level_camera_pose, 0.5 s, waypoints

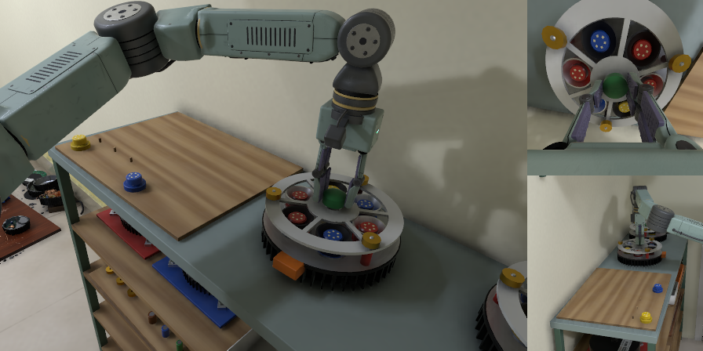R 143 326 520, 0 100 0, -88 0 47, 38. Base. Camera 433, 3 50 86, 100 -7 0
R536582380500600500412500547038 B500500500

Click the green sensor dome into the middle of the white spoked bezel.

R536584380500600500412500547028
